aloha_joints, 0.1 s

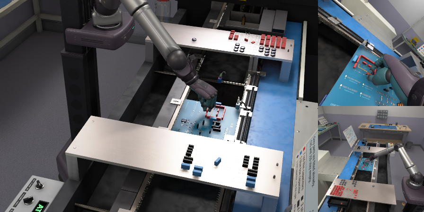R joints 55 59 24 74 20 19 -61, 614 -360 169, 7 -1 -100, 99 -7 7, 0, tips 15 39 125, 16 55 125, 7 44 66, -10 41 59, -21 40 53. Torso joints 744. Base. Camera 823 -1840 1196, -22 79 -57, 96 27 1
[0.958, 1.032, 0.422, 1.290, 0.351, 0.324, -1.066, 0.00, 0.015, 0.039, 0.125, 0.016, 0.055, 0.125, 0.007, 0.044, 0.066, -0.010, 0.041, 0.059, -0.021, 0.040, 0.053, 0.744, 0.000, 0.000, 0.000]

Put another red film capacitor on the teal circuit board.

[0.961, 1.041, 0.423, 1.274, 0.355, 0.350, -1.060, 0.00, 0.016, 0.044, 0.123, 0.017, 0.050, 0.124, 0.006, 0.044, 0.066, -0.010, 0.041, 0.060, -0.021, 0.040, 0.053, 0.744, 0.000, 0.000, 0.000]
